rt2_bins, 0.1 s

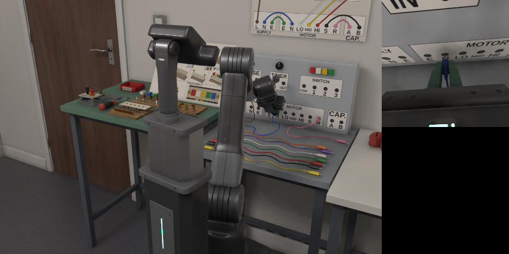R 707 172 65, 70 11 -71, 16 -99 0, 12. Base. Camera -792 -582 671, 71 59 -38, 63 -77 -2

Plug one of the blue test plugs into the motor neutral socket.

0 131 128 128 128 128 128 255 128 128 128
